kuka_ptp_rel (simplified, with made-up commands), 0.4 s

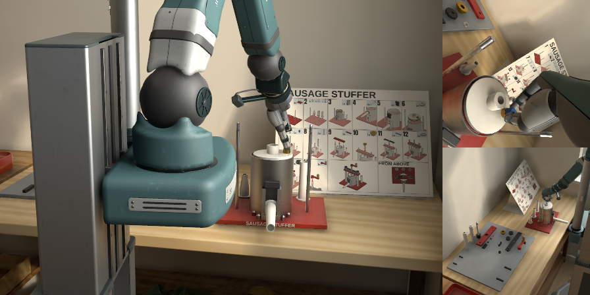R joints -66 19 130 -10 -28, 258 440 1034, 31 -1 -95, 3 100 0, 0, tips 15 36 124, 16 59 125, 7 45 63. Torso joints 730. Base. Camera 208 -998 1391, -7 97 -25, 100 7 1

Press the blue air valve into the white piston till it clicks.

PTP_REL {A1 -0.02, A2 1.45, A3 0.02, A4 -1.46, A5 0.02}
GRIP(0.0)
